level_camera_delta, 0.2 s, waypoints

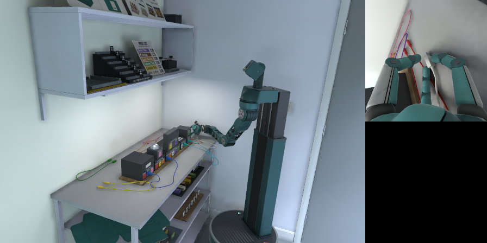R 57 808 2196, -82 55 16, 54 83 -11, 26, tips 0 -21 152, 18 11 152, -18 11 153. Base. Camera 1671, 1 30 95, 100 -4 0

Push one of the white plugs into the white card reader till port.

R500502500500500500501t500500500i500501500m500500500 B500500500
